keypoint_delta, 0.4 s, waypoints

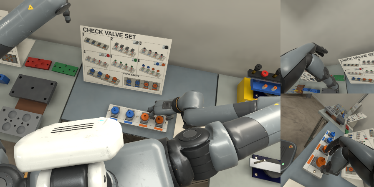R 91 943 318, 0 100 0, -98 0 22, 46, tips 16 15 123, 26 78 125, 6 78 124, -13 40 67. L -243 527 563, 0 100 0, 21 0 -98, 96, tips 17 13 122, 29 -106 123, 6 -107 125, -18 -107 121. Camera 1032, 0 91 42, 100 0 0

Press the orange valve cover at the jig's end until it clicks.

R499527501491501501510501497t500505500i499495500m500495500r500500500 L500500500
